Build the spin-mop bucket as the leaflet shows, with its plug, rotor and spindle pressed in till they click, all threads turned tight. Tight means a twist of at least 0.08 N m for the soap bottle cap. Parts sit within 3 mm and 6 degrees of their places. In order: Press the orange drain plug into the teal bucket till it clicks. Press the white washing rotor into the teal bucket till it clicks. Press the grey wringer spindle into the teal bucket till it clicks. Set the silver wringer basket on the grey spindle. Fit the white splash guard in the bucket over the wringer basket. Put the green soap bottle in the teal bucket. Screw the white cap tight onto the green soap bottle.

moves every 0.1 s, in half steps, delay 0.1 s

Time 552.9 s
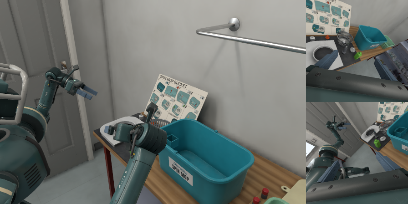C527 R473605407458546578589539524110e462630321 L422622513587549489503473404110e339661527

hold
R500494500 L500494500
R500482500e500482500 L500482500e500482500
R500468500e499466499 L500468500e499468499
R500464500e499462499 L500464500e500464497
R500476500e500474500 L500476500e500476497
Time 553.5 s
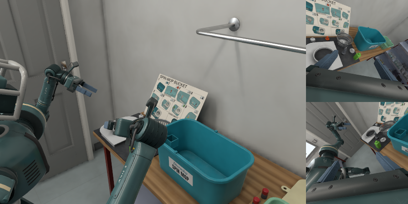C527 R473599407458546578589539524110e462624321 L422616513587549489503473404110e339655527

R500490500 L500490500
hold
hold
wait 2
B501499501
B508497506
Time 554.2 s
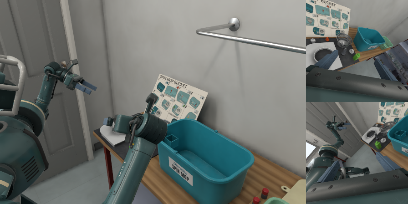C527 R473598407458546578589539524110e462623321 L422615513587549489503473404110e339654526

B521493513
B534488522
B545484529
B553482535
B559480538
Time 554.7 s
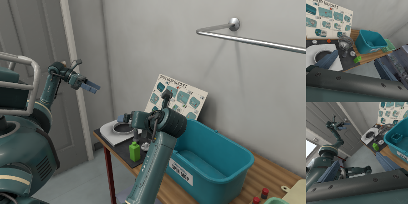C527 R489598414453546575587539530110e488623329 L430615516587549496510473404110e348654523

B561479539
B559480538
B554482536
B547484531
B538487525
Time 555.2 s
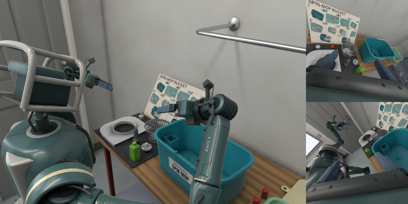C527 R518598431443546568582539542110e528623345 L446615524587549508524473407110e363654519

B526491517
B512496508
hold
hold
hold
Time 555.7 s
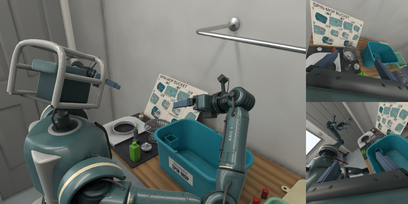C527 R526598437440546565580539546110e537623350 L451615527587549511527473408110e367654519

hold
hold
hold
E496503
E478517
E452536
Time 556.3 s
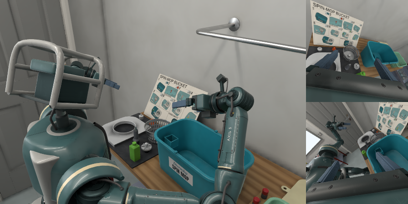C527 R526598437440546565580539546110e537623350 L451615527587549511527473408110e367654519

E433550
E434549
E455534
hold
hold
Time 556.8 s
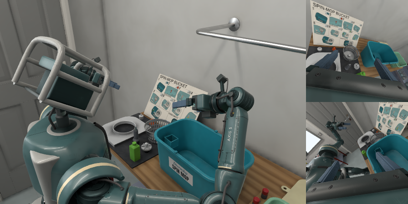C527 R526598437440546565580539545110e537623350 L451615527587549511527473408110e367654519

hold
hold
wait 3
L501500501
L504502501497500500500
L507504504494500500500
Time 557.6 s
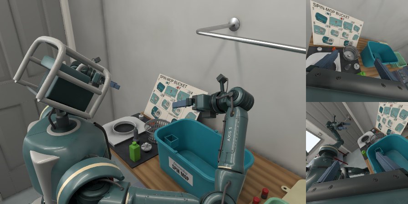C527 R526598437440546565580539546110e537623350 L451615527587549511527472408110e367653519

L511504506494500500500e511504506
L514506508492500500500e516504507
L518506510489500500500e517504508
L523510511487502501500e517502508
L527512513487502501500e521502510
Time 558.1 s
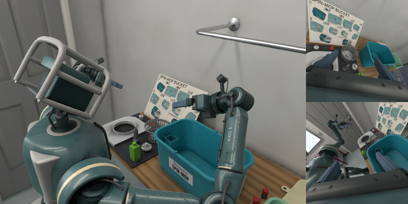C527 R526598437440546565580539545110e537623350 L455617529586550506527464411110e370654520

L531514514484500501500e524504510
L537516514483500503500e526502511
L540520514483500503500e526500511
L542522514483500506500e531500514
L547524513482500507500e535498515
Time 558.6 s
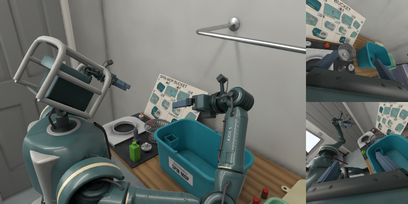C527 R526598437440546565580539545110e537623350 L465622533585553498528452417110e377654524

L550526513482500507500e534496514
L552530513483498509500e534494514
L554534511484498513500e535490515
L555536510486496514500e538488515
L555538510486496514500e537486514
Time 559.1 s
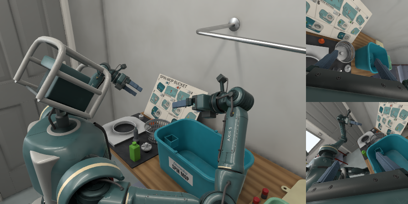C527 R526598437440546565580539545110e537623350 L479630535579561490535443425110e387652528

L554540511487496516500
L551542511490494518500e537480514
L548544511492492520500e534478514
L544546513494490520500e533476513
L540546517496490521500e528474511
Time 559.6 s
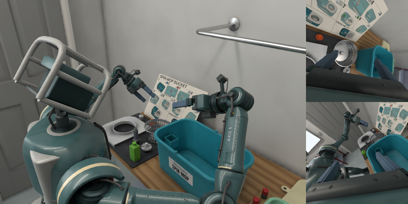C527 R526598437440546565580539545110e537623350 L493642538568573489549444433110e397646531

L534544520499488521500e528470511
L528544525502488521500e527470510
L521542527503486520500e523470508
L517540531503486520500e521472507
L511538534506484520500e518468507
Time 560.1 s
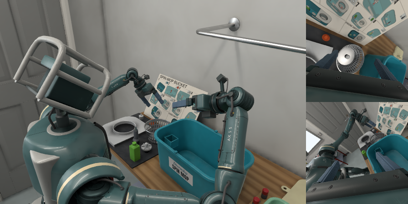C527 R526598437440546565580539546110e537623350 L500653545553585496566456439110e404639534

L506534537509484520500e517470506
L499528541509484517500e514470506
L495524542509484517500e513470504
L492520542510484516500e513468504
L490516541510486513500e508474503
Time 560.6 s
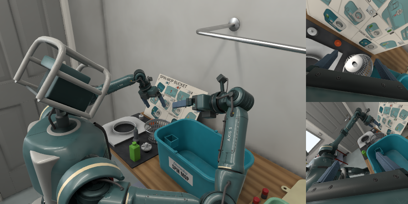C527 R526598437440546565580539546110e537623350 L500661556538592510580472447110e408630535

L487514541510486513500e507480501
L486510540509486511500e507478501
L486508534507488510500e507480501
L486504531507490507500e504484501
L487504527507492507500e500488500
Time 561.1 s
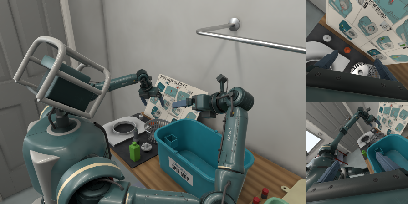C527 R526598437440546565580539545110e537623350 L496663565527594521588484455110e410625535

L490500521506492506500e500486500
L492502514504494504500
L494500509
hold
hold
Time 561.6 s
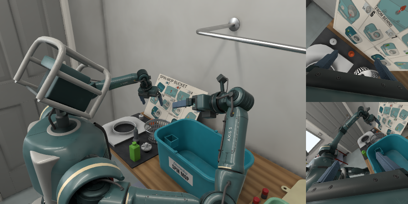C527 R526598437440546565580539545110e537623350 L494663569524594525590488458110e410623535

hold
R513500487500506500500 L500518500500500500460
R528500472500512500500 L500536500496500504460
R548500452500518500500 L499550496483500514460
R559500440500522500500 L497554492469500526460
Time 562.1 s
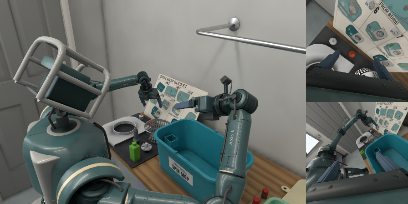C527 R532598431445546570583539539110e536624344 L494670569520596520591490459092e412625535

R561500436500524500500 L493556490462500533460
R553500438500522500500 L491554489459500533460
R539500452500518500500 L493548490472500523460
R527500467500512500500 L497538494486500511500
R511500486 L497524500
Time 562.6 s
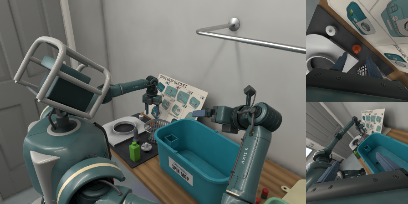C527 R544598417458546579589539524110e532624332 L493683566497600493592500460047e431628530

R504500496
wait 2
L500498500
hold
R499500501
hold
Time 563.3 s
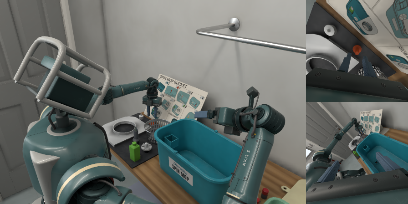C527 R544598417459546579589539524110e532624331 L493684566497600493592500460034e431628530

hold
hold
L500514503499500501500
L500528503
R500500500 L500542503
L499548501
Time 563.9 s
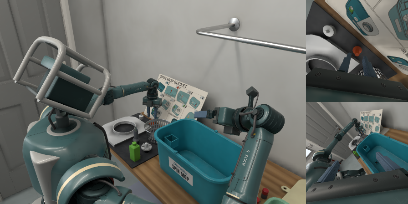C527 R544598417459546579589539524110e532624331 L493688567496600492592500460034e432630529

L500542500
L501530499
L500514500
hold
hold
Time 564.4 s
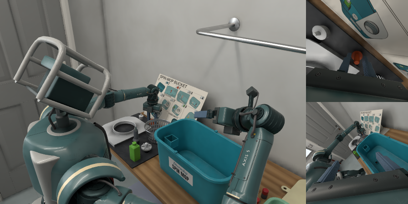C527 R544598417459546579589539524110e532624331 L492696567496600492592500460034e433633529

L500500500500500500466
hold
hold
hold
hold
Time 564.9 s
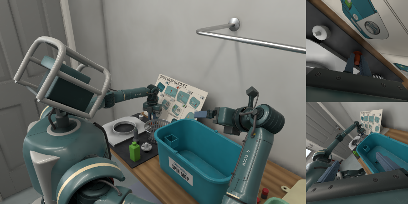C527 R544598417459546579589539524110e532624331 L492696567496600492592500460015e433633529

hold
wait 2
L501474499
L503444494
L507414482
L511400463503500497500
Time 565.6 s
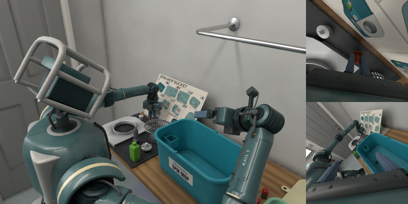C527 R544598417459546579589539524110e532624331 L493688566496600492592500460015e431629530

L522400443510500490500
L529412428517500483500
L538426416525502474500
L543436411530502467500
L548444404531504460500
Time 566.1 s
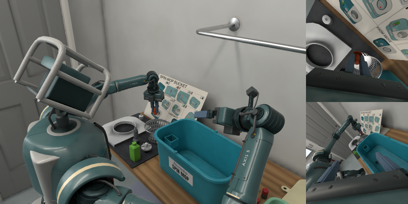C527 R544598417459546579589539524110e532624331 L500665549511599508591493459015e420623534

L550448398531504455500
L552452391525506455500
L549452388517508458500e510492499
L548452384507508465500
L545454384498508476500
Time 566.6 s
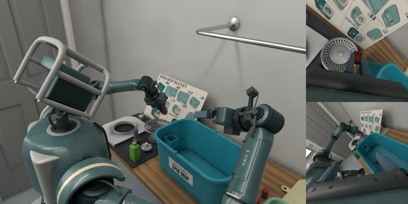C527 R544598417459546579589539524110e532624331 L513651521548583527581469451015e420622534

L543456382490510490500
R500500500 L541460382483510506500
L536462381477510520500
L532462380475512534500
L529466380475512543500
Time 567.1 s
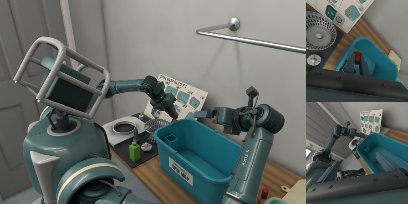C527 R544598417459546579589539524110e532624331 L523640489548587512578464449015e443616524

L528472378476512550500
L526496377480510551500e601454398
L526522383486508548500e586458394
L522560407492506540500e563480411
L517594435496504530500
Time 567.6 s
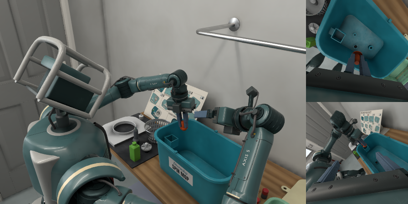C527 R544598417459546579589539524110e532624331 L530639458506600493584491446015e468606499

L510616465497502517500
L504626484499500507500
L503624497
L501620501
L500598500
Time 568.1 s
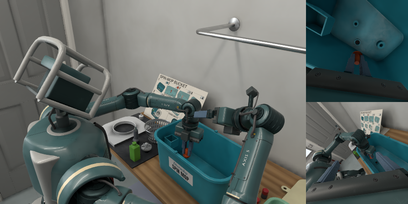C527 R544598417459546579589539524110e532624331 L532670451494599492584500445015e471621495

L499570501
L501536501
L500514500
hold
hold
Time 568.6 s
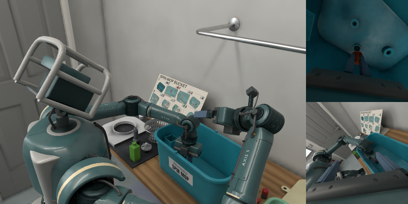C527 R544598417459546579589539524110e532624331 L532683451494600492584500445015e471626495

L499518501
L499540501
L499550501
L499548499
L499542499
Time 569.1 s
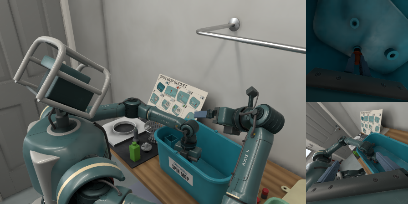C527 R544598417459546579589539524110e532624331 L531691451494599492584500445015e471631495

L500534500
L500524500
L497522500
L497522500
L496528501
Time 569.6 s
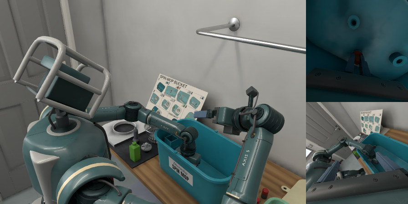C527 R544598417459546579589539524110e532624331 L531697451495600492584500445015e471633494

L496530501
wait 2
L497518500
L499508501
L499502501
L500496500
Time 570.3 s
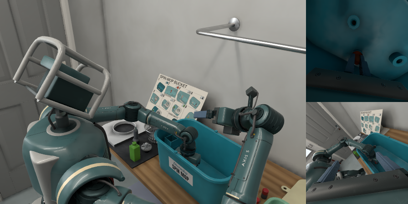C527 R544598417459546579589539524110e532624331 L531697451495600492584500445015e470633495

hold
hold
hold
L500500500
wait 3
L500500500500500500514
hold
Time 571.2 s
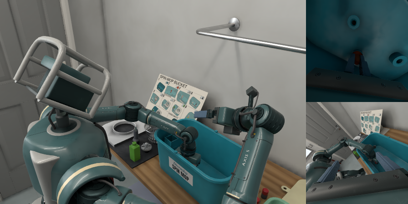C527 R544598417459546579589539524110e532624331 L531697451495600492584500445016e470633495

hold
hold
hold
hold
L499476501
L499448501
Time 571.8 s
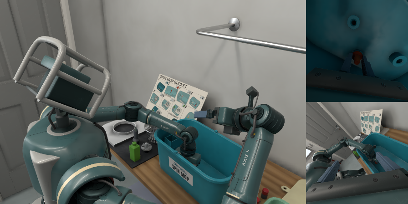C527 R544598417459546579589539524110e532624331 L531695451495600492584500445029e470632495

L499416504
L497398508500500500506
L489388517501500493500
L482390527503500480500
L480406534505500463500
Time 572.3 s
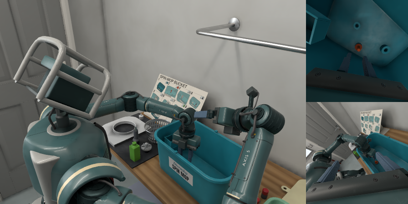C527 R544598417459546579589539524110e532624331 L529669455502600493583495445035e467619502

L479424538508502449500
L476440538512502442500
L472446543514504441500
L462450550517506443500
L451452558520506452500
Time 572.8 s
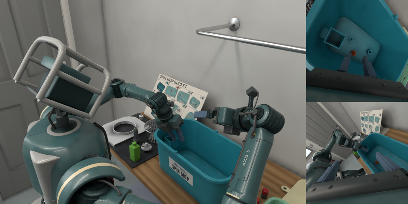C527 R544598417459546579589539524110e532624331 L522652466550586503570461441035e446613522

L432460568523506474500
L418470577521506501500
L413486577516504532500
L413502571509504554500
L417518564500504562500
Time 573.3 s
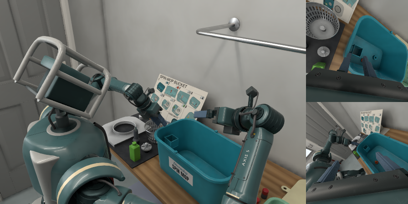C527 R544598417459546579589539524110e532624331 L502646486545588513569475432035e425610532

L420536561496504561500e470496507
L428566555495502551500
L444590548495500537500
L466606534496500521500
L486606520
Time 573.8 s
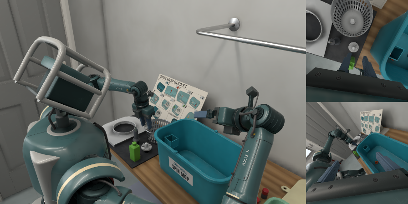C527 R544598417459546579589539524110e532624331 L486664499509599509572500431035e417615534

L496586507
L500560503
L501530501
hold
L500500500
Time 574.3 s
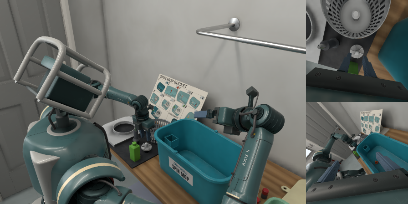C527 R544598417459546579589539524110e532624331 L485678500508599509572500431035e416621535

hold
L500504500
L500524500
L499546499
L499554499
L500546500
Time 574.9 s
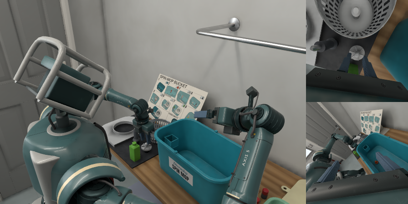C527 R544598417459546579589539524110e532624331 L485686500508599509572501431035e417624534

L501526501
L501510501e499496501
hold
L500498500499500499466
hold
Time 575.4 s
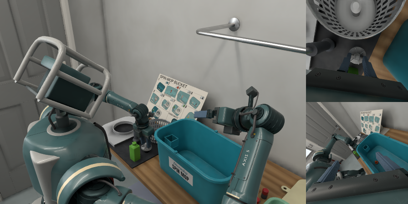C527 R544598417459546579589539524110e532624331 L485689500508599509572500431034e417625534

hold
hold
hold
hold
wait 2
L500480500
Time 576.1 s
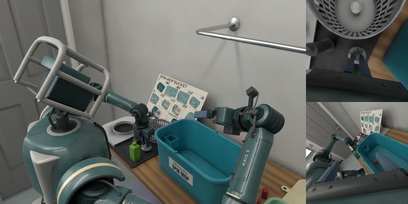C527 R544598417459546579589539524110e532624331 L485689500509599508572499431015e416625534

L500460500
L500438500
L501422499
L501400499
L504384496501500499500
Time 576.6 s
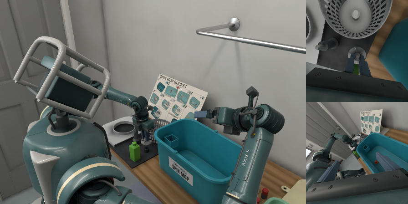C527 R544598417459546579589539524110e532624331 L485674500509599508572499431015e416619535

L518380490506494489500e516448493
L534384486508488477500e517448491
L551404480507480462500e514460491
L562426477504474450500
L571446471498472445500
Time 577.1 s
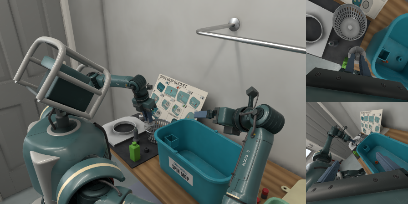C527 R544598417459546579589539524110e532624331 L494646497528595515578487439015e420608533

L580460464491472446500
L589476456479470453500
L595490450469466466500
L592506450466462492500
L582520452468460516500
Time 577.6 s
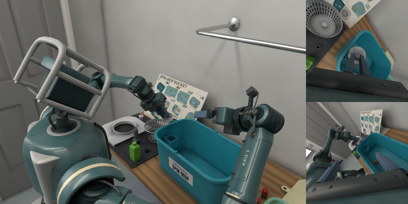C527 R544598417459546579589539524110e532624331 L516638486557581515580449469015e435609528

L566530459473460533500
L549538467480462543500
L539546472486464548500
L534556474492466548500
L532576476496470544500
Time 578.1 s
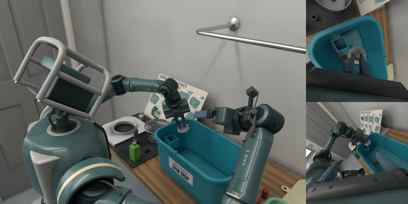C527 R544598417459546579589539524110e532624331 L531648476520597512597479509015e461609508

L531596480499478535500
L524610487500488520500
L516612496
L507590501
L503562500
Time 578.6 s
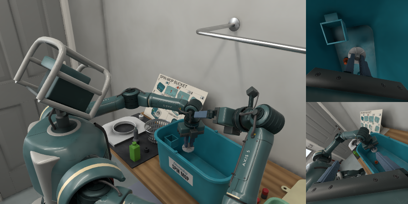C527 R544598417459546579589539524110e532624331 L537674472497599513597500523015e470621497

L500530500
L500510500
hold
hold
L501514501
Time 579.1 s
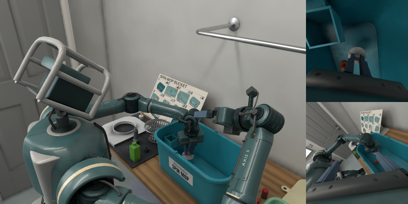C527 R544598417459546579589539524110e532624331 L537680472497599513597500522015e470623497

L503530503
L504536501
L503532500
L500530500
L499530501
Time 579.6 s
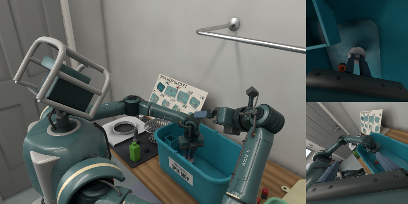C527 R544598417459546579589539524110e532624331 L537688472497599513597500522015e471627496

L500526500
L499520499
L497526500
L497532500
L497534500
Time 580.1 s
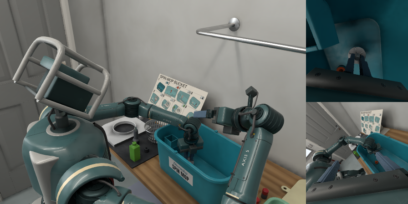C527 R543598416459546579589539524110e532624331 L537691472498599513597499523015e471628496

hold
hold
L497520500
L499508499
L499502499
L499496499
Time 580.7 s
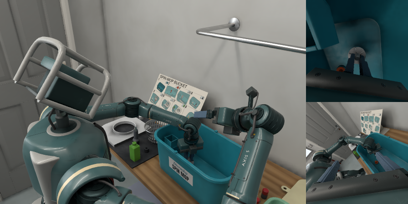C527 R544598417459546579589539524110e532624331 L537691472498599513597499523015e471628496

hold
hold
hold
L500496500499502501513
hold
hold
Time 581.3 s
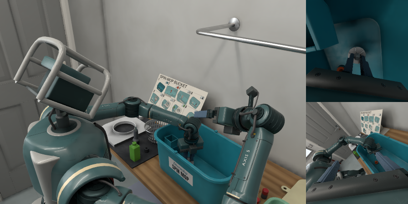C527 R544598417459546579589539524110e532624331 L537690472497599513598500522028e471628496

hold
hold
hold
L500476500
L500450500
L500416500
